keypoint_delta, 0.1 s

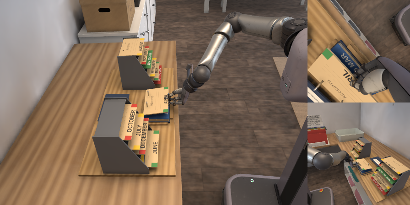R 20 728 902, -96 27 8, 27 96 -1, 0, tips 12 33 104, 19 44 105, 4 44 105, -8 32 49. Base. Camera 1561, -4 64 77, 100 6 0

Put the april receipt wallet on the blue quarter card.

R496503500502514500509522500t503521491i498490496m500492496r500500500 B500500500
